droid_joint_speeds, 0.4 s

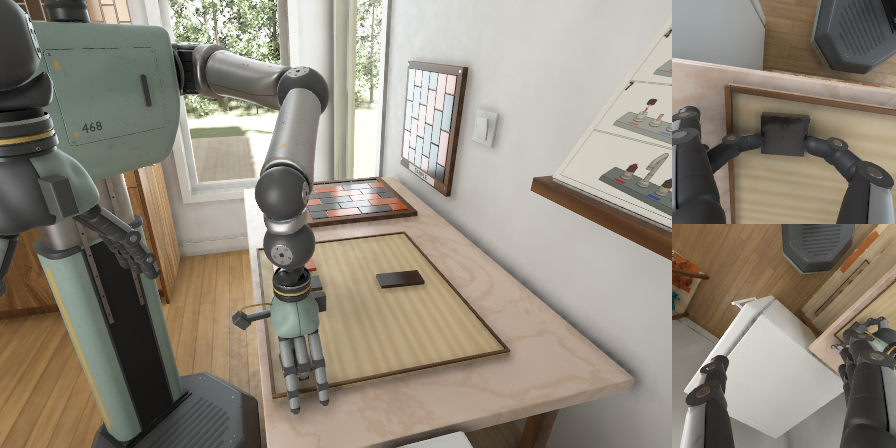R joints -36 134 43 117 -71 30 61, 469 -292 290, 0 0 -100, 0 100 0, 126, tips 0 -75 145, 23 74 147, 0 74 147, -23 74 147. L joints 87 -1 -111 68 -68 4 119, 550 -37 16, 0 0 -100, -74 67 -1, 43, tips 0 31 129, 23 -94 136, 0 -29 131, -23 -93 137. Torso joints 793. Base. Camera 860 -426 520, -46 77 -44, 86 51 0

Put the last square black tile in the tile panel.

[0.01, 0.00, 0.00, 0.00, -0.01, 0.01, 0.00, 0.00, 0.000, 0.000, 0.000, 0.000, 0.000, 0.000, 0.000, 0.000, 0.000, 0.000, 0.000, 0.000, 0.18, 0.19, 0.10, 0.34, -0.12, 0.03, 0.12, 0.78, 0.000, -0.006, -0.002, 0.000, 0.015, 0.008, 0.000, 0.011, -0.004, 0.000, 0.011, 0.008, -0.004, 0.000, 0.000, 0.000]
